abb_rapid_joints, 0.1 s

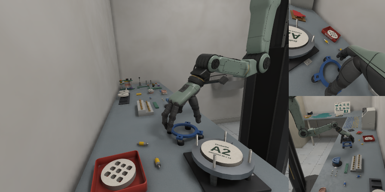R joints 3 -3 104 -7 -66 11, 564 -26 57, 0 0 -100, 97 -23 0, 115, tips 20 -13 147, 31 125 149, 8 125 150, -13 49 79. Torso joints 749. Camera 929 355 317, -44 -86 -25, -88 48 -8
MoveAbsJ [2.6,-2.6,104.3,-7.0,-65.5,11.5], vmax, fine, tool0;
g_MoveTo 115.2;
Set_thumb [19.6,-13.0,147.3];
Set_index [31.2,124.9,149.1];
Set_middle [8.2,125.3,150.1];
Set_ring [-13.3,48.5,79.5];
Set_torso [748.8];

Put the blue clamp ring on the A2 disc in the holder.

MoveAbsJ [2.6,-2.7,103.7,-7.0,-64.8,11.6], vmax, fine, tool0;
Set_thumb [19.5,-13.4,147.9];
Set_index [31.1,125.1,149.8];
Set_middle [8.1,125.5,150.1];
Set_ring [-13.3,48.3,79.0];
